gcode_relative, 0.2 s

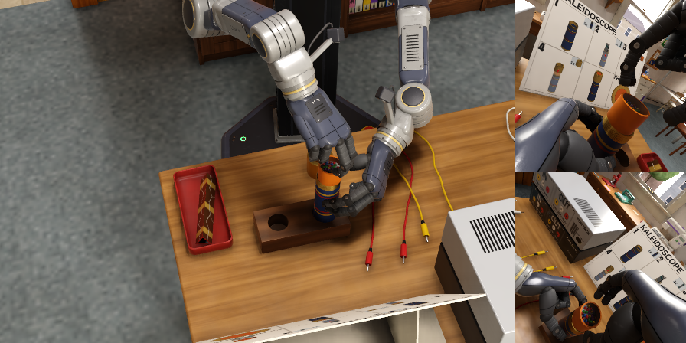R 578 -14 204, 0 0 -100, 80 59 0, 47, tips 16 15 125, 25 77 126, 6 77 125, -10 42 57, -22 42 51. L 580 -13 97, 17 -91 -37, -98 -18 0, 35, tips 15 -21 124, 24 -70 125, 7 -72 125, -10 -43 56, -22 -42 51. Base. Camera 1470 -126 1311, -62 -1 -79, 4 100 -4

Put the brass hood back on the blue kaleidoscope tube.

T1 G91 G1 X-13.8 Y0.0 Z19.6 A0.0 B0.0 C0.0 S67.3
T1 M100 (thumb) 0.0 -3.9 0.0
T1 M100 (index) -0.1 3.2 0.0
T1 M100 (middle) -0.2 4.2 0.0
T1 M100 (ring) 0.0 -1.1 4.6
T1 M100 (little) 0.0 0.4 0.6
T2 G91 G1 X0.0 Y0.0 Z0.0 A0.0 B0.0 C0.0 S20.6
